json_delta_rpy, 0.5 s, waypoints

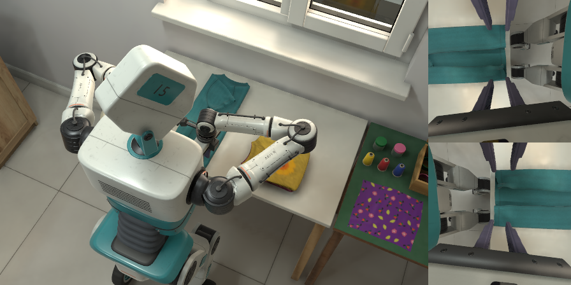R 272 -71 46, -2 8 -100, 99 -12 -3, 35. L 276 82 53, 3 -7 -100, -100 -10 -2, 35. Base. Camera -466 -485 1541, 47 23 -85, 43 -90 -1

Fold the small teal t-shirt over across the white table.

{"right": {"position": {"x": 1.6, "y": 3.8, "z": -16.7}, "rotation": {"roll": -0.9, "pitch": -1.6, "yaw": 7.2}}, "left": {"position": {"x": -2.4, "y": -12.6, "z": -23.9}, "rotation": {"roll": 0.0, "pitch": 1.2, "yaw": -5.2}}}
